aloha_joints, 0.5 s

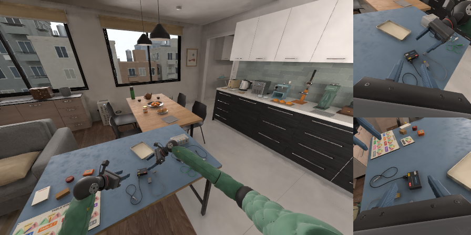R joints 34 28 -40 95 -94 68 -54, 776 -18 81, 2 83 -56, 100 -2 0, 80. L joints 5 13 -8 127 -144 76 -18, 682 124 144, 62 -54 -57, -65 -76 0, 45. Torso joints 754. Camera 149 -28 744, 85 -27 -45, -30 -95 0
[0.085, 0.226, -0.148, 2.219, -2.511, 1.324, -0.310, 0.41, 0.585, 0.486, -0.693, 1.655, -1.645, 1.180, -0.951, 0.73, 0.754]

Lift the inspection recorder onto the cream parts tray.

[0.085, 0.226, -0.148, 2.219, -2.511, 1.324, -0.310, 0.41, 0.575, 0.456, -0.717, 1.605, -1.657, 1.157, -0.997, 0.63, 0.754]
